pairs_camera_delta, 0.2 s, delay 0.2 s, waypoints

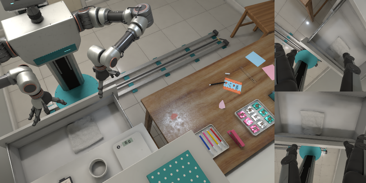R -452 102 1007, 7 59 80, -77 54 -34, 126, tips 0 -76 145, 23 100 131, 0 74 147, -23 103 129. L -173 -35 1085, 6 60 80, -36 76 -54, 126, tips 0 75 145, 23 -101 131, 0 -74 147, -23 -102 129. Base. Camera 1857, 1 -49 -87

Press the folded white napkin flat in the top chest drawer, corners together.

done
